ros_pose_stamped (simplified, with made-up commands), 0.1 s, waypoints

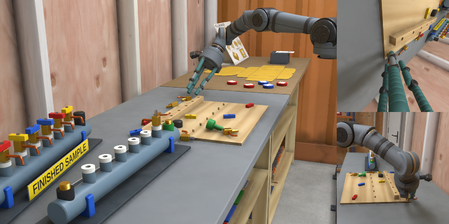R 732 -104 52, 28 67 -69, -66 65 36, 33. Base. Camera 178 1396 397, 39 -88 -27, -92 -40 -2
pose: {position: {x: 0.7319, y: -0.1041, z: 0.0521}, orientation: {x: -0.293, y: 0.871, z: 0.297, w: 0.261}}
gripper: {position: 0.0334}
base: {forward: 0.0000, left: 0.0000, turn_left: 0.000}

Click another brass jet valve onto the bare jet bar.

pose: {position: {x: 0.7401, y: -0.0891, z: 0.0380}, orientation: {x: -0.294, y: 0.872, z: 0.296, w: 0.258}}
base: {forward: 0.0000, left: -0.0001, turn_left: 0.000}
